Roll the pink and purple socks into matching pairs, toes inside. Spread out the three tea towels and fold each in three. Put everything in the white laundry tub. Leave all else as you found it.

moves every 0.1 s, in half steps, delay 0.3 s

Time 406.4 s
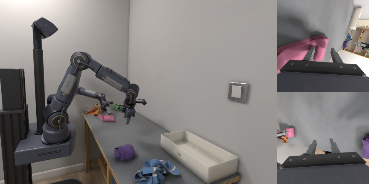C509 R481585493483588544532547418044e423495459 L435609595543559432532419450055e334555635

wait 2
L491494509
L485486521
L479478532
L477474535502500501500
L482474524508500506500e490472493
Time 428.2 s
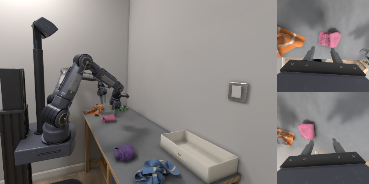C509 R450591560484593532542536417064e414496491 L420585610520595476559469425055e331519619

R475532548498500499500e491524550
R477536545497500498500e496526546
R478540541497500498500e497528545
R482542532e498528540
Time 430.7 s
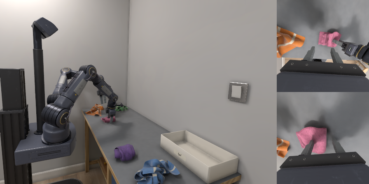C509 R440616582486595528542531415064e413511516 L420585610520595476559469425055e331519619

R496500502500500500490
R497502500500500500490
R498504499500500500493
R498504499498500499493
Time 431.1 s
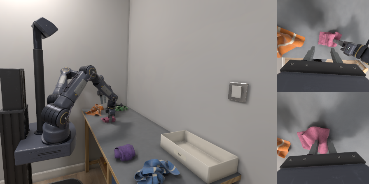C509 R439616584486595528542531415017e413512517 L420585610520595476559469425055e331519619

R500502497498500499493
R498504496500500500494
R499504494500500500494
R499504494499502502494
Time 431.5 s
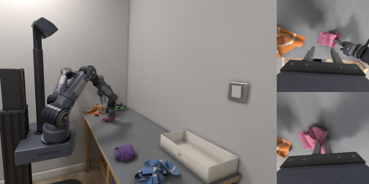C509 R439616584486595528543531415011e412512517 L420585610520595476559469425055e331519619

hold
R499506494498500499500
hold
R499504494
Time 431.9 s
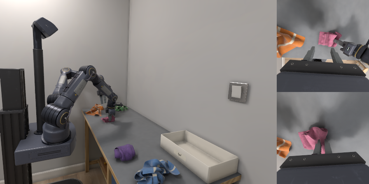C509 R439616584486595528542532415011e413512517 L420585610520595476559469425055e331519619

hold
hold
R505498484496502499500
R511492471491502499500
R522490456488500496500
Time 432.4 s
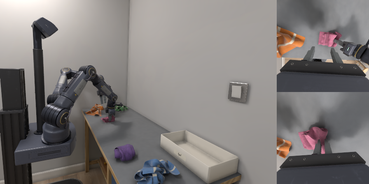C509 R439616584486595528543531415011e412511517 L420585610520595476559469425055e331519619

R533490445491500496500
R537492438494500498500
R542496432
R542498434
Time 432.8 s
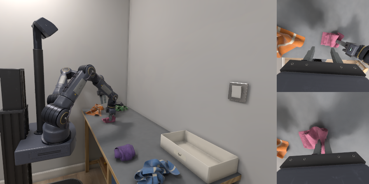C509 R443614576488597522543525413011e412509514 L420585610520595476559469425055e331519619

R545498431e525488469
R548498431500498500500e525490469
R548500431
R548500434
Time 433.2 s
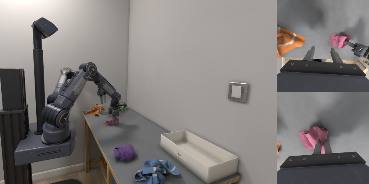C509 R451614564489597521543524413011e418506507 L420585610520595476559469425055e331519619

R549498432
R549498429
R548498431500498500500
R548500431
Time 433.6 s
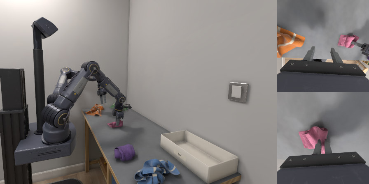C509 R462614549488597521544524413011e424504499 L420585610520595476559469425055e331519619

R549498429
R549498429
R546500430e522506474
R544500428500498500500
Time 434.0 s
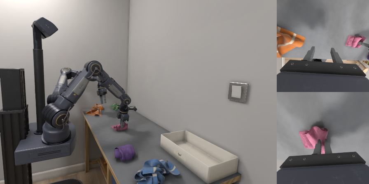C509 R473614535488597521545524414011e430504491 L420585610520595476559469425055e331519619

R543498427
R542498429
R542500429501502498500
R540500428
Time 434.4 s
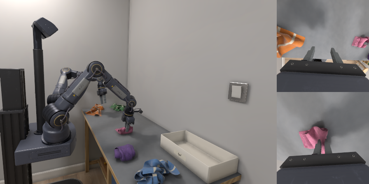C509 R483614519488597521546524414011e435506484 L420585610520595476559469425055e331519619

R540500428498502499500
R540500428
R539500429500502500500
R538500427e524516478
